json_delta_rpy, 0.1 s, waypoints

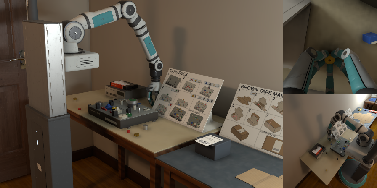R 620 -40 825, 0 0 -100, 57 82 0, 20, tips 0 -18 146, 16 -5 147, 10 15 147, -11 15 146, -17 -6 147. Base. Camera -816 -1682 1484, 60 75 -26, 78 -63 0

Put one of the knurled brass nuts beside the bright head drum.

{"arm": {"position": {"x": -0.6, "y": -0.3, "z": 26.2}, "grip": 0.04, "thumb": {"thumb_x": 0.0, "thumb_y": 7.1, "thumb_z": -3.8}, "index": {"index_x": -10.2, "index_y": 3.3, "index_z": -5.6}, "middle": {"middle_x": -6.3, "middle_y": -8.8, "middle_z": -5.6}, "ring": {"ring_x": 5.2, "ring_y": -6.8, "ring_z": -4.1}, "little": {"little_x": 10.1, "little_y": 3.9, "little_z": -5.5}}, "base": {"forward": -0.3, "left": 0.0, "turn_left": 0.0}}
